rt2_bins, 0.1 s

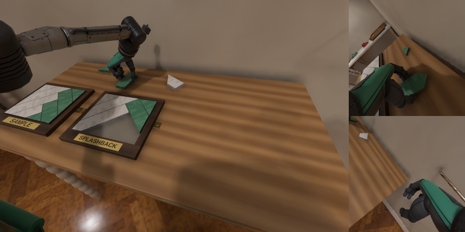R 499 -335 175, 0 0 -100, 94 35 0, 32, tips 15 24 124, 24 70 126, 6 71 126, -10 40 66, -22 39 60. L 648 403 16, 0 0 -100, -9 -100 0, 44, tips 15 -17 124, 24 -76 125, 7 -76 125, -9 -40 59, -21 -39 54. Base. Head 17 34. Camera 179 26 353, 64 24 -73, 29 -96 -6

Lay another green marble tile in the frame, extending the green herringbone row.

0 128 128 128 128 128 128 170 128 128 128 128 128 128 128 128 128 128 128 128 128 128 128 128 128 135 128 128 128 179 128 128 128 128 128 128 128 128 128 128 127 127 128 128 128 128 128 128 128 128
